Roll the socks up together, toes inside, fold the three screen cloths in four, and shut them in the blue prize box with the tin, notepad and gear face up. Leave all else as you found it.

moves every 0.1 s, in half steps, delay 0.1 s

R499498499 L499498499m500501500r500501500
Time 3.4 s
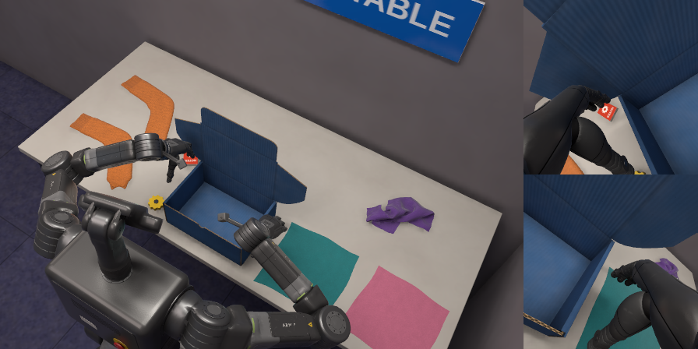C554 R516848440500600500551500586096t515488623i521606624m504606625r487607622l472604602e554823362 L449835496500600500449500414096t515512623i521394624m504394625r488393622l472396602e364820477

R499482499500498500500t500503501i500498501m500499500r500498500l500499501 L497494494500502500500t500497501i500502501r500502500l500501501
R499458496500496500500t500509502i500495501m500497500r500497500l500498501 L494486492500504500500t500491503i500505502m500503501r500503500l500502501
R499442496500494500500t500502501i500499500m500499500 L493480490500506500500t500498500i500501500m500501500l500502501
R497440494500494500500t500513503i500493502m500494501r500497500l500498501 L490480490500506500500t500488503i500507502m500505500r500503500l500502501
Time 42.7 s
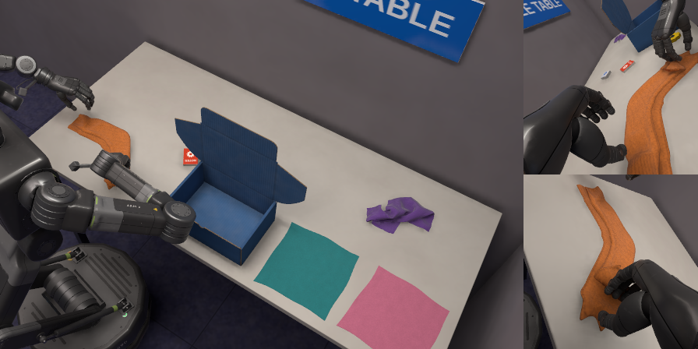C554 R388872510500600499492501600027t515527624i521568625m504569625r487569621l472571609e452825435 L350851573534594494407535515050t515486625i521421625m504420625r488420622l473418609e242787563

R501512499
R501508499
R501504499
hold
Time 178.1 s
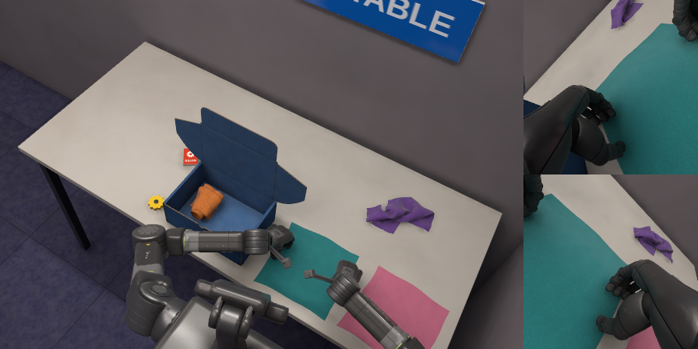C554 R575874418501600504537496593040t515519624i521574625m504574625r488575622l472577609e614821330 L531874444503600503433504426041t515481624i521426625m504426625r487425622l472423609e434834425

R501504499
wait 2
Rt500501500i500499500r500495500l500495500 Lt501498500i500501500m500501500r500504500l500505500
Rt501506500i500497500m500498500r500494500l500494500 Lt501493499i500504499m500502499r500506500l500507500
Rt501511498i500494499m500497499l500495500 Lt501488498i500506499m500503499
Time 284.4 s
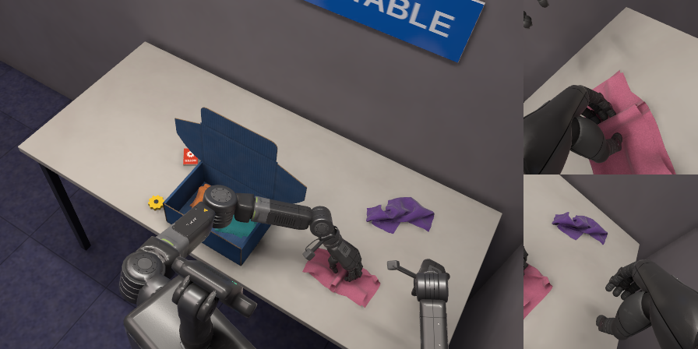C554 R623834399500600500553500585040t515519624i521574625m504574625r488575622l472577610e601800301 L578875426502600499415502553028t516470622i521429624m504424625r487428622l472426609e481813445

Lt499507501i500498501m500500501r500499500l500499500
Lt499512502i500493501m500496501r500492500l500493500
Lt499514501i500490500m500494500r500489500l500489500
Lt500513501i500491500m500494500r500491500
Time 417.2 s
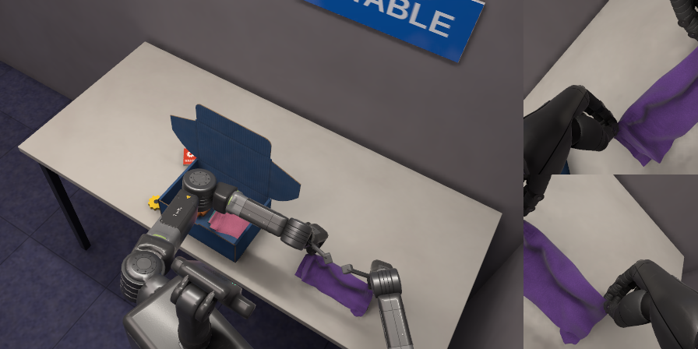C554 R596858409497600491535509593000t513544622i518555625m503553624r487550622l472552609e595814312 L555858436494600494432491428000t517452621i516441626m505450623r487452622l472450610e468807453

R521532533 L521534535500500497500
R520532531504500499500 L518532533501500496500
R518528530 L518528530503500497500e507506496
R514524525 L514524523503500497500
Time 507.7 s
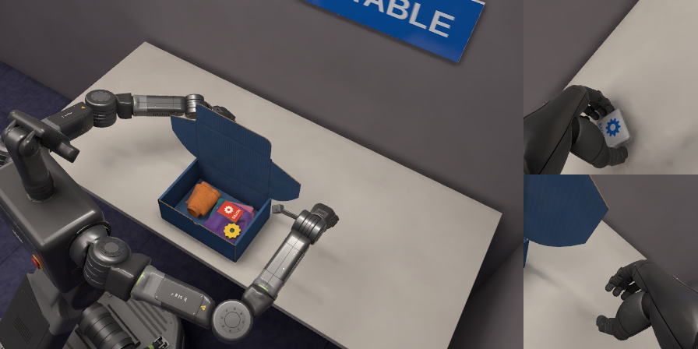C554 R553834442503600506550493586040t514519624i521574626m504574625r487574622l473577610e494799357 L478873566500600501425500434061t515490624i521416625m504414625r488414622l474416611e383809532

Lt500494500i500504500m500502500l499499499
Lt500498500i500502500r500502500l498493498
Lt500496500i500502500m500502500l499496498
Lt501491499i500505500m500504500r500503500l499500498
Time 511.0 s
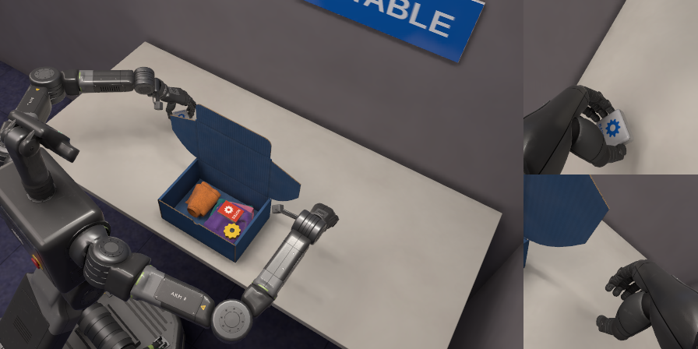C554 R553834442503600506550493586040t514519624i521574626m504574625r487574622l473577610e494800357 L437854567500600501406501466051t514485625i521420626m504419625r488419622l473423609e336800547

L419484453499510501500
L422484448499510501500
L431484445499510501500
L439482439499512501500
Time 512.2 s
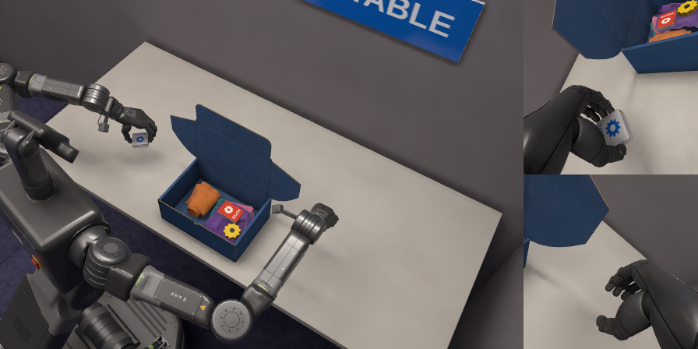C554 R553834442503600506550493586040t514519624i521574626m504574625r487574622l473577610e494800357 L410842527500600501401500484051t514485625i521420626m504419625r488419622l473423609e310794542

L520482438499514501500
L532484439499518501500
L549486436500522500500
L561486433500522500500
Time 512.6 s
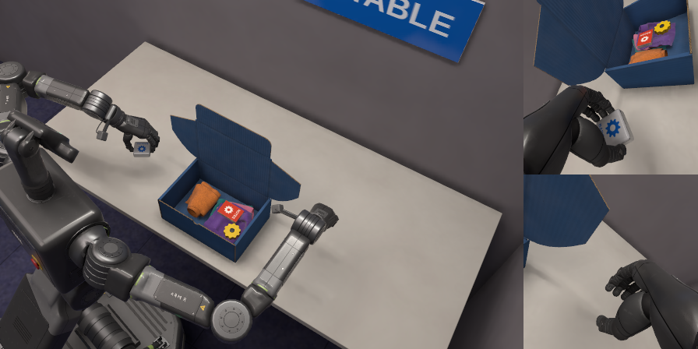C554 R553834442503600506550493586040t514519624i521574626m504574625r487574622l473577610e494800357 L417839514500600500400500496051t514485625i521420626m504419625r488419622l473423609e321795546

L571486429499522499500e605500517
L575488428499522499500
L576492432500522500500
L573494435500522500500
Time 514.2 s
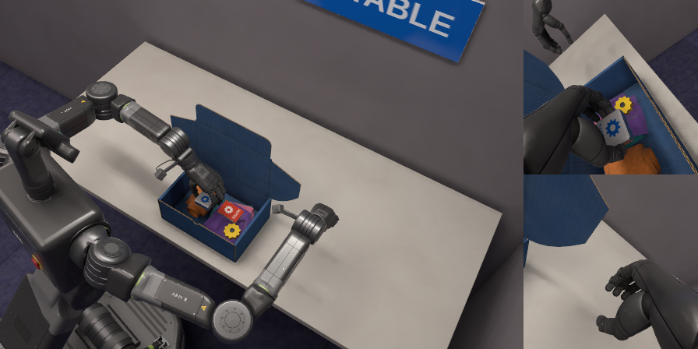C554 R553834442503600506550493586040t514519624i521574626m504574625r487574622l473577610e494799357 L471845470500600500413500550050t515485624i521420626m504419625r488419622l473423609e388801531

L520544483500506500500e524516479
L516544487501506499500e517518483
L507528496
hold
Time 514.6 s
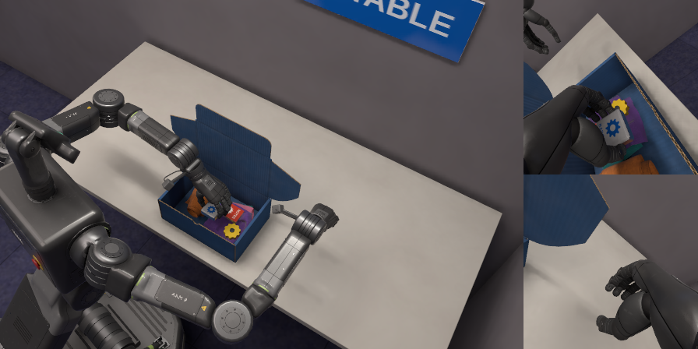C554 R553834442503600506550493586040t514519624i521574626m504574625r487574622l473577610e494800357 L475854467500600500415499553050t515485624i521420626m504419625r488419622l473423609e392805528

L497496500499500499500
hold
L497498500
L499506499
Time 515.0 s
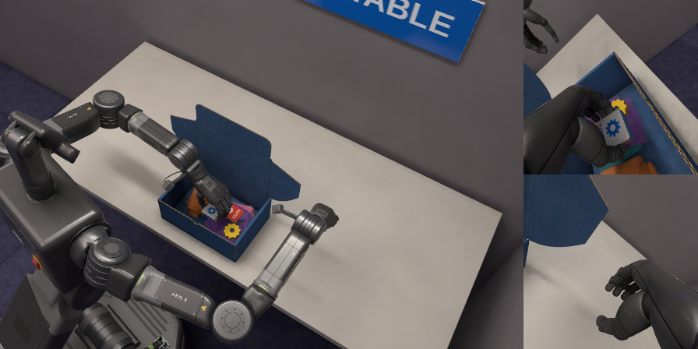C554 R553834442503600506550493586040t514519624i521574626m504574625r487574622l473577610e494800357 L475854467500600500415500553050t515485624i521420626m504419625r488419622l473423609e392805528

L500520497
L501530496
L501532496
L500530497
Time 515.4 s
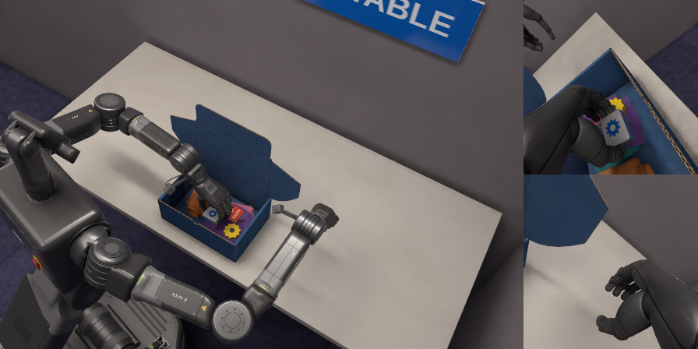C554 R553834442503600506550493586040t514519624i521574626m504574625r487574622l473577610e494800357 L475859467500600500415500553050t515485624i521420626m504419625r488419622l473423609e392809527

L500526497
L499522499
L500520500
L500518500
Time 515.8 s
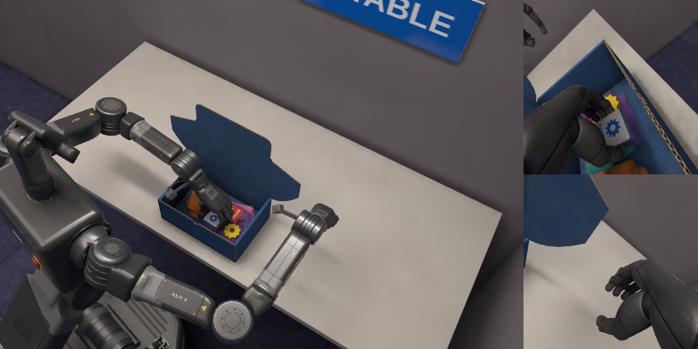C554 R553834442503600506550493586040t514519624i521574626m504574625r487574622l473577610e494800357 L476865466500600500415500553050t515485624i521420626m504419625r488419622l473423609e392812526

L499516499
L497512500
L497510500
L497506500
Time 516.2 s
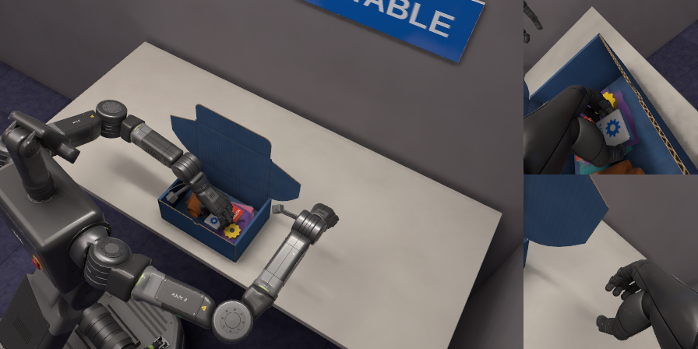C554 R553834442503600506550493586040t514519624i521574626m504574625r487574622l473577610e494800357 L476868466500600500415500553050t515485624i521420626m504419625r488419622l473423609e392813525

hold
L497500500
hold
hold
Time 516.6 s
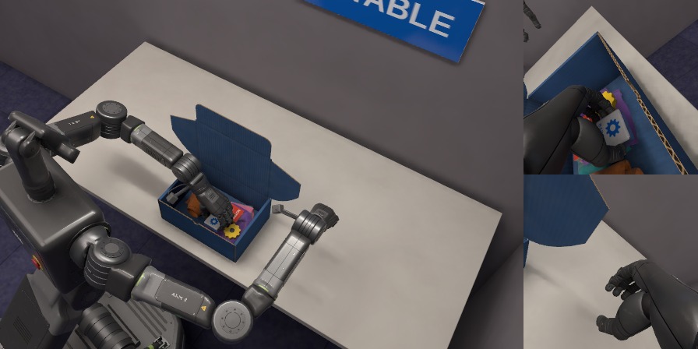C554 R553834442503600506550493586040t514519624i521574626m504574625r487574622l473577610e494800357 L476869466500600500415500553050t515485624i521420626m504419625r488419622l473423609e392814525

hold
Lt501488498i500507499m500503499
Lt500497500i500502500m500501500r500501500
L496498501t500501500i500499500m500499500r500499500l500499500
Lt500501500i500499500m500498500r500498500l500498500
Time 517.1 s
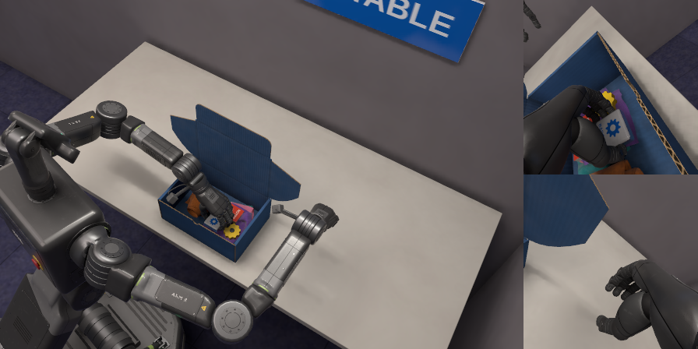C554 R553834442503600506550493586040t514519624i521574626m504574625r487574622l473577610e494800357 L476869466500600500415500553053t515486625i521419626m504419625r488418622l473423609e392814525

L496498501t500501500i500498500m500497500r500497500l500497500
Lt500501500
Lt500503500i500496500m500496500r500497500l500496500
Lt500505500i500496500m500496500l500491500
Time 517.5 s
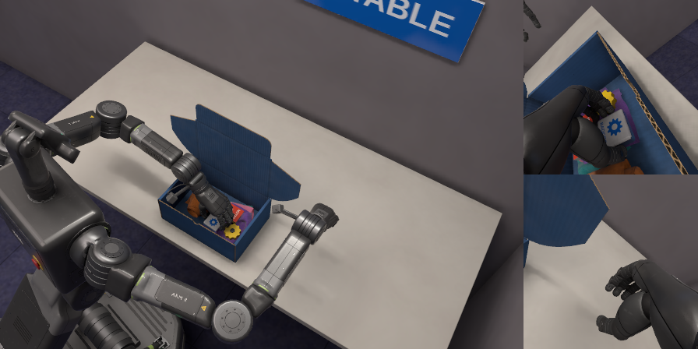C554 R553834442503600506550493586040t514519624i521574626m504574625r487574622l473577610e494800357 L476869467500600500415500553057t515488624i521417626m504416625r488415622l472420609e391814525

hold
Li500499500
hold
hold
L497496500
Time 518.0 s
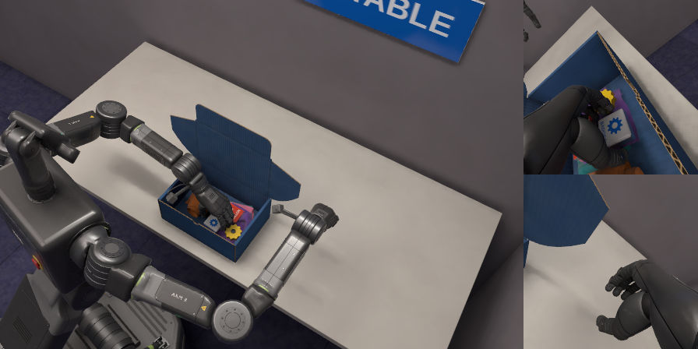C554 R553834442503600506550493586040t514519624i521574626m504574625r487574622l473577610e494800357 L476869467500600500415500553064t515492625i521414626m504413625r488414622l472411609e391814525

L497488500
L497478500
L497464500
L496454501m500502500e506470506
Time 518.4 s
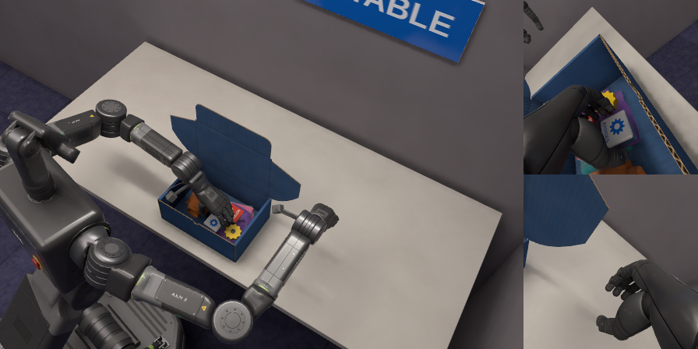C554 R553834442503600506550493586040t514519624i521574626m504574625r487574622l473577610e494800357 L475865467500600500415500553064t515492625i521414626m504413625r488414622l472411609e392812526

L496448501
L496446501t500497500i500502500m500503500r500503500l500503500
L492446506499498496500t500496500i500504500m500504500r500504500l500504500
L486448511496498493500t500495500m500505500r500505500l500504500
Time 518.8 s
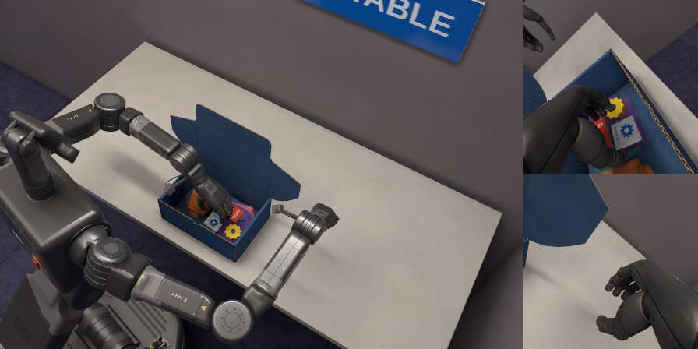C554 R553834442503600506550493586040t514519624i521574626m504574625r487574622l473577610e494799357 L475854467501600500415501553059t515490625i521416626m504416625r488416622l473415609e391806528

L476446518494498492500t500496500i500504500m500505500r500505500l500504500
L467444524494498492500t500496500i500505500m500505500r500505500l500504500
L459442530496498493500t500496500i500505500m500505500r500505500l500504500
L453440535496498493500t500493500i500507500m500505500r500506500l500507500
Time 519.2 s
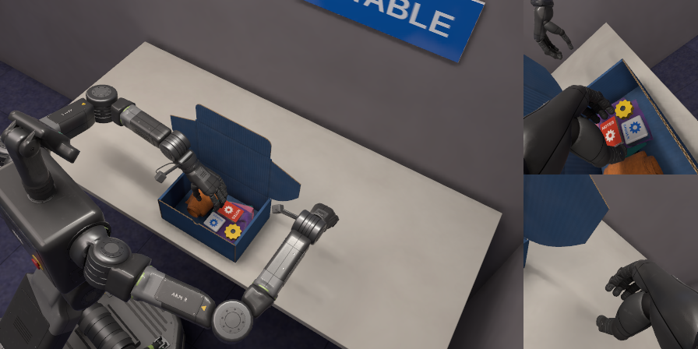C554 R553834442503600506550493586040t514519624i521574626m504574625r487574622l473577610e494799357 L469843472507600496414508551048t515485625i521422626m504422625r488422622l473420609e383803534

L449436540494498492500t500491500m500505500r500505500l500504500e442472538
L452440540494498492500t500496500i500506500m500505500r500506500l500504500
L469462525t500496500i500505500m500505500l500504500
L486486508i500503500m500501500
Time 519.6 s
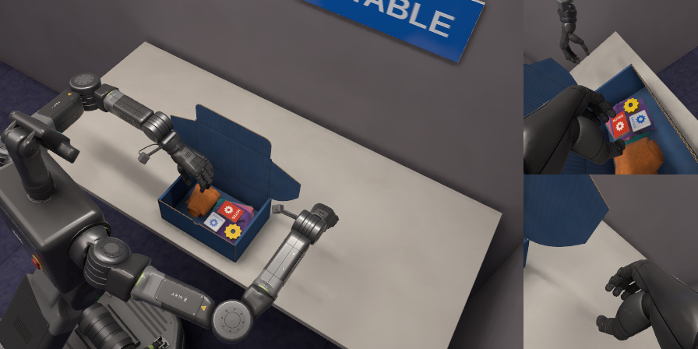C554 R553834442503600506550493586040t514519624i521574626m504574625r487574622l473577610e494800357 L461833479513599493414515550035t515478625i521429626m504429625r488429622l472426609e372799541

Lt500491498i500505499m500502499
Lt500498500i500502500m500501500
Lt500501500i500499500
Li500498500
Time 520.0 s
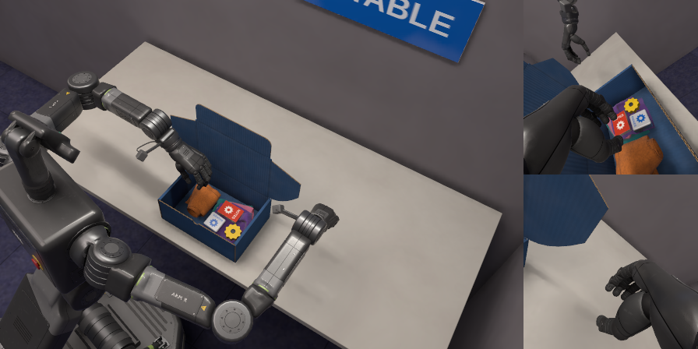C554 R553834442503600506550493586040t514519624i521574626m504574625r487574622l473577610e494800357 L461832479512599493414514550028t515474624i521432625m504430625r488430622l472428609e372798541

R494496500 L496498501 B500499501
R494496500 L496498501 B500498501
R494498500 L494498503 B499497501
R493498501500502500500 L494498503 B499496502
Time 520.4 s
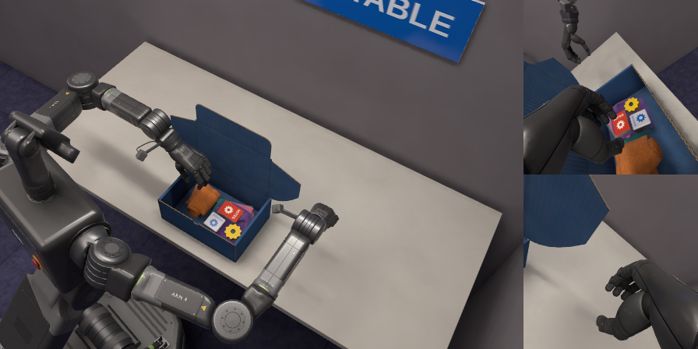C554 R553834442503600506550493586040t514519624i521574626m504574625r487574622l473577610e495800356 L461832479512599493414514550031t515476624i521431625m504430625r488430622l472428609e372798541

R490496501 L493498504500502500500 B499495503
R489496503 L493498507 B499493504
R489498503500502500500 L493498510500502500500 B499492504
R490498501 L492498508 B499492504
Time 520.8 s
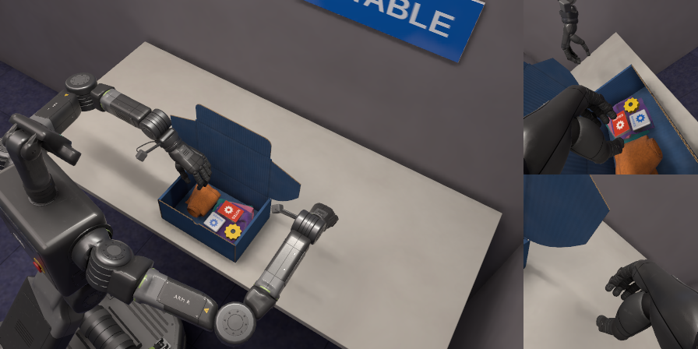C554 R553834442503600506550493586040t514519624i521574626m504574625r487574622l473577610e497799355 L461832479512599493414514550031t515476624i521431625m504430625r488430622l472428609e371799539

R489498503500502500500 L490498510500502500500 B499491504
R484496504500502500500 L486498511 B499490505
R484496501500502500500 L486498511500502500500 B499490506
R483496503500502500500 L487500513500504500500 B499489507
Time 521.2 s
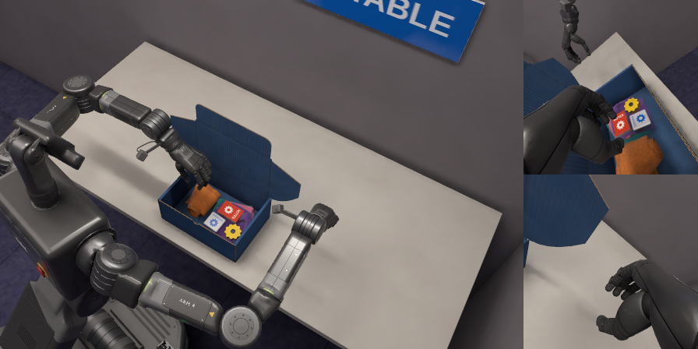C554 R553834442503600506550493586040t514519624i521574626m504574625r487574622l473577610e500799352 L461832479512599493414514549031t515476624i521431625m504430625r488430622l472428609e369799536

R484498504500504500500 L487498513 B498488507
R483498506 L487498513500502500500 B498486507
R482498504500504500500 L486498514500504500500 B498486507
R480496503 L486498514 B498486507
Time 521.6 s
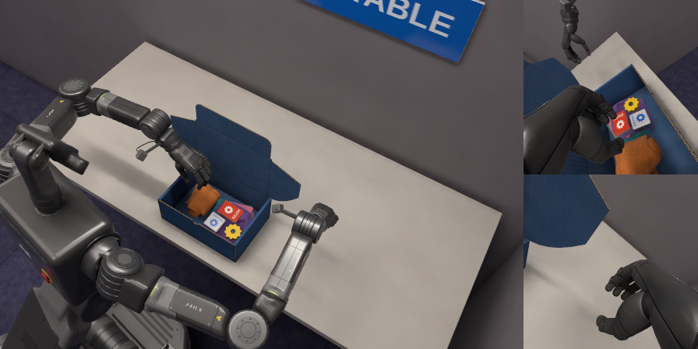C554 R553834442503600507550493586040t514519624i521574626m504574625r487574622l473577610e505799350 L461832479512599493414514550031t515476624i521431625m504430625r488430622l472428609e367799532

R480498506499502499500 L486498517500504500500 B498485508
R479496507500504500500 L483498517 B498484508
R480498506500504500500 L486498517500504500500 B498485508
R480496503500504500500 L484498516500504500500 B498484508
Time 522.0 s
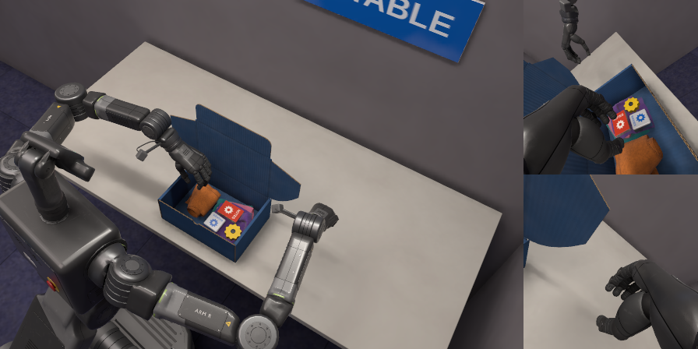C554 R553834442503600506550493586040t514519624i521574626m504574625r487574622l473577610e510799347 L461833479512599493414514550031t515476624i521431625m504430625r488430622l472428609e365800528

R479496504 L483498517500504500500 B498484509
R477496506500504500500 L483498517 B498483509
R477498506500504500500 L484498518500504500500 B498483509
R477496506500504500500 L483498520500504500500 B498483509
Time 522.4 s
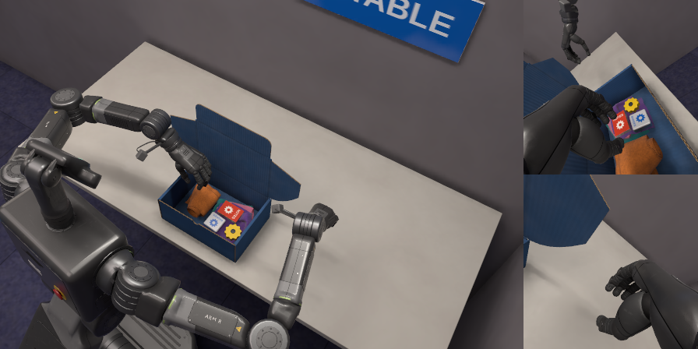C554 R553834442503600506550493586040t514519624i521574626m504574625r487574622l473577610e517799344 L461832479512599493414514550031t515476624i521431625m504430625r488430622l472428609e363800522

R479498504500504500500 L483498517500504500500 B498483509
R477496506500504500500 L483498517500504500500 B497483509
R479498504500504500500 L483498517500504500500 B497483509
R477498506500504500500 L483498517500504500500 B498483509
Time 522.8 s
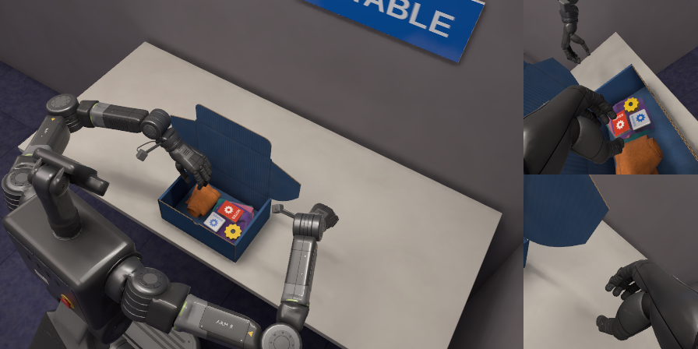C554 R553834442503600506550493586040t514519624i521574626m504574625r487574622l473577610e523799342 L461832479512599493414514550031t515476624i521431625m504430625r488430622l472428609e361800516

R479498504500504500500 L484498518500504500500 B498484509
R479498507 L486500520500504500500 B498484509
R479496507500504500500 L482498518e482492501 B498484509
R479496504 L483498514500504500500e484494501 B498484508
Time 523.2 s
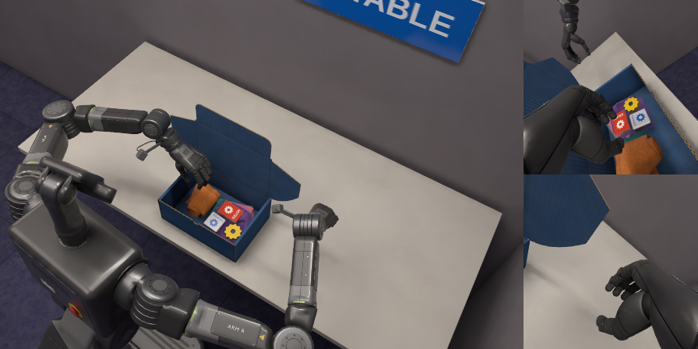C554 R553834443503600506550493586040t514519624i521574626m504574625r487574622l473577610e530800341 L461833479512599493414514550031t515476624i521431625m504430625r488430622l472428609e360800510

R480496503500504500500 L484498516 B498485508
R480498503 L486498514500504500500 B498486508
R480498506499502499500 L486496514 B498486507
R480498506499504499500 L486498514500502500500 B498486507
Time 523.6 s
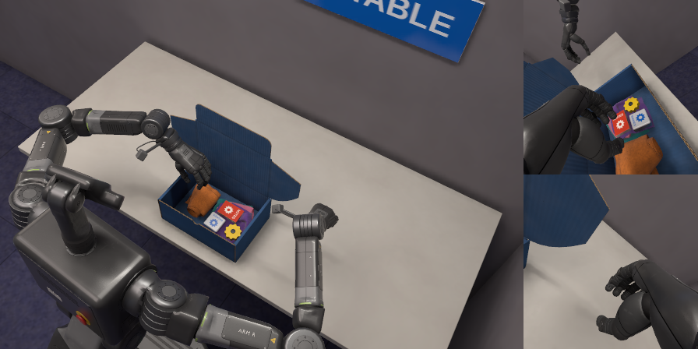C554 R553834442503600506550493586040t514519624i521574626m504574625r487574622l473577610e536800340 L461832479512599493414514550031t515476624i521431625m504430625r488430622l472428609e359800504

R484496504 L487498513500502500500 B498487507
R486496503500502500500 L487498513500504500500 B499488506
R486496503500502500500 L489498511 B499489506
R484498504 L489498511500502500500 B499490506
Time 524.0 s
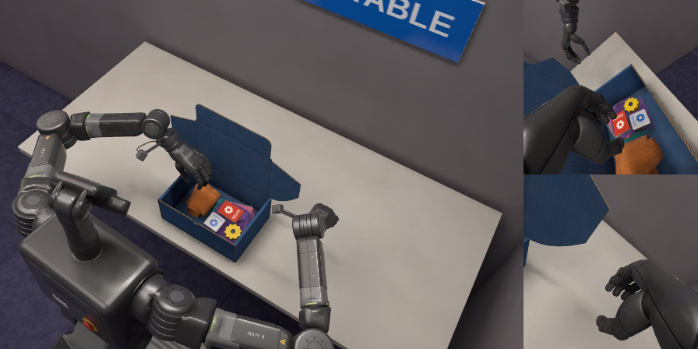C554 R553834442503600506550493586040t514519624i521574626m504574625r487574622l473577610e541801340 L461832479512599493414514550031t515476624i521431625m504430625r488430622l472428609e360801499

R484498504500502500500 L487498510500502500500 B498491505
R487496501 L489498508 B499491504
R487496501501502499500 L490498507500502500500 B499492504
R490498501 L493498507 B499493504
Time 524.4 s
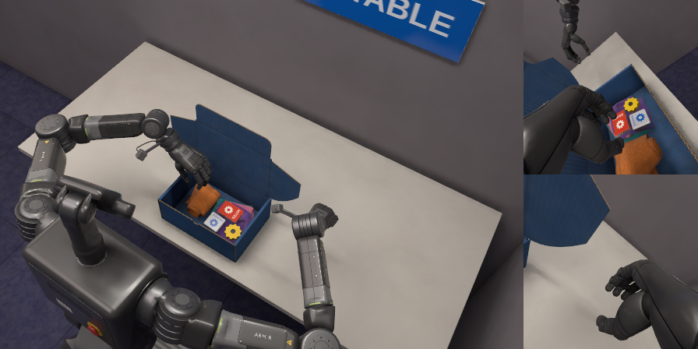C554 R553834442503600506550493586040t514519624i521574626m504574625r487574622l473577610e545801340 L461832479512599493414514550031t515476624i521431625m504430625r488430622l472428609e360801496

R490498501500502500500 L494500506 B499494503
R492496500 L493498504 B499495502
R493496501 L494498503500502500500 B500497502
L494498503 B500498502
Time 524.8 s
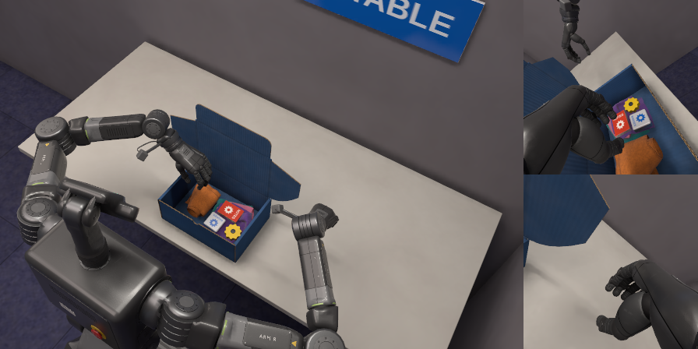C554 R553834442503600506550493586040t514519624i521574626m504574625r487574622l473577610e547801341 L461832479512599493414513550031t515476624i521431625m504430625r488430622l472428609e360801494

hold
hold
hold
R497494497507488499500t501501500i500499500m500499500r500498500l500498500 L465492521497498494500t500498500i500502500m500502500r500501500l500502500
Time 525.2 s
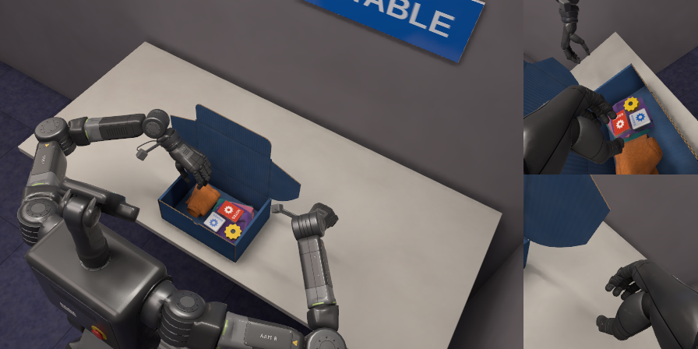C554 R553834443503600506550493586040t514519624i521574626m504574625r487574622l473577610e547801341 L461833479512599493414514550031t515476624i521431625m504430625r488430622l472428609e360801494

R496492496516476499500t501507499i500496499m500498499r500496500l500496500 L432486542494494489500t500496500m500501500r500503500l500504500
R494490494520472497500t500503500i500497500m500497500r500497500l500499500 L417482552493492484500t500498500i500501500m500502500l500502500
R496488496520472497500t500504500i500497500m500498500r500496500l500495500 L421482551493494484500t500498500i500501500r500504500l500503500
R499490496518472499500t501513497i499493499m500496499l500496500 L428484552493494484500t500493498i500504499m500503499
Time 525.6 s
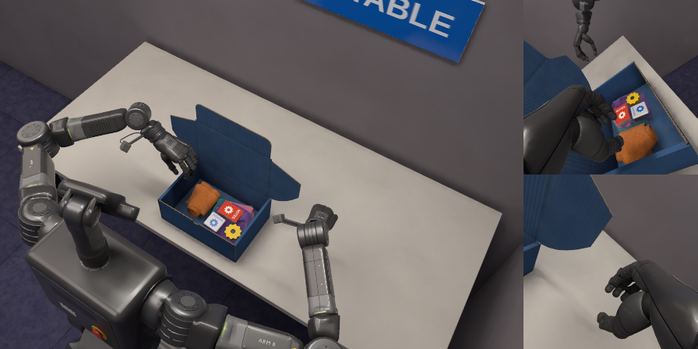C554 R552832442503598518533482593033t515524624i521571625m504572625r487571622l472573610e545799333 L447829489521597489414524545026t515473624i521432625m504432625r488434622l472431609e344802489

R500492497520472500500t500503500i500496500m500496500r500495500 L434486555493494484500t500496500i500504500m500505500r500503500l500504500e439496473
R499492496521472499500t500501501i500496500m500496500l500497500 L438488554493494484500i500503500e446494475
R499490496521470499500t499498502i500497501m500496501r500496500l500495500 L442488552494494486500t500501500i500499500m500499500r500503500l500503500
R499492496520470497500t500502500m500495500 L446490551493494487500t500494498i500503499m500501499
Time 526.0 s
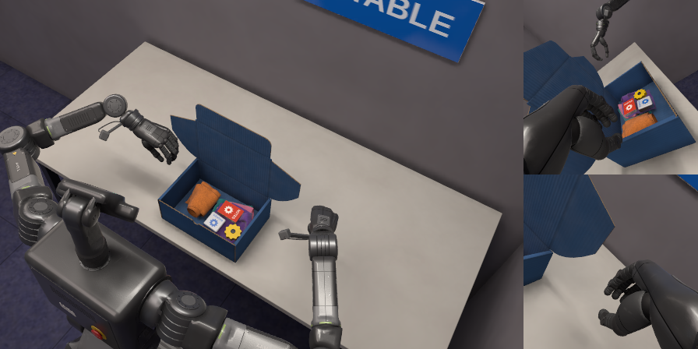C554 R552831442498595532513468594023t515528624i521565625m504567625r487565622l472568610e544797326 L434827500533594486416535540018t515469624i521436625m504436625r488437622l472435609e332802484

R499492499520472497500t500505499i500497500m500499500r500496500l500496500 L452488548492494486500t500497500i500503500m500504500r500503500l500503500
R499492499518472499500t501516495i500492497m500496498 L459490544493494484500t500499501i500502501m500504501
R499492499518472499500t500503501i500495500m500495500r500496500l500496500 L463492542494494486500t500500502i500502501m500504501r500503500l500503500
R499492499520470497500m500496501 L470494541494494486500t500498501i500504500m500503500
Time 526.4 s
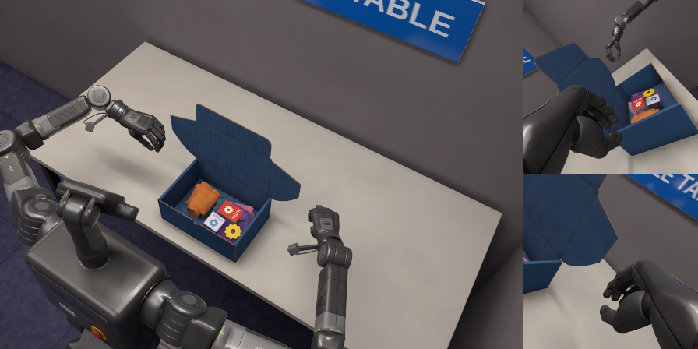C554 R551829442492590544495456590006t516539622i521558624m504562624r487561622l472563610e543797324 L426825509543589483418546535013t515467624i521438625m504440626r488440622l472438609e328803480

R499492501520470497500t499497502i500499501m500497501r500496500l500496500 L476496538492492486500t500497499i500502499m500502499r500503500l500503500
R499492501521470499500t500501500m500499500 L483496534492492486500t500498500i500502500m500503500
R499492501520472500500t501511497i500494498m500497499 L487498530494494486500t500496499i500501500m500501500
R499492504516472501500t500502500i500499500m500497500 L494498528496498487500t501491497i500504499m500502499
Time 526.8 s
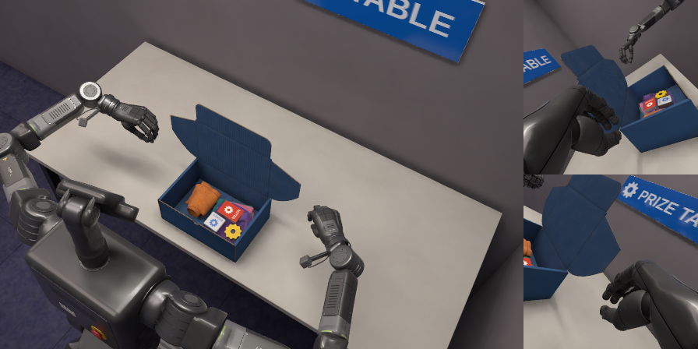C554 R551828443483583553476444579005t515538624i521556625m504559625r487557622l472559610e543802326 L422824516553583481422556528006t515463624i521441625m504443625r488443622l472441609e327805480

R499490510511472503500t500505498i500497499m500498499 L500500528496500490500t500499500i500501500m500501500
R501492518508472506500t501511496i500494498m500496499 L504500533496500490500t500499500i500501500m500501500e523504514
R504492524508474506500t500497501i500501500m500499500e509530562 L507498535497500492500t500495498i500503499m500502499e527506516
R506490531507472504500i500503501m500500501e509526574 L509498537497500492500t499502501i500501500m500499500e535518516
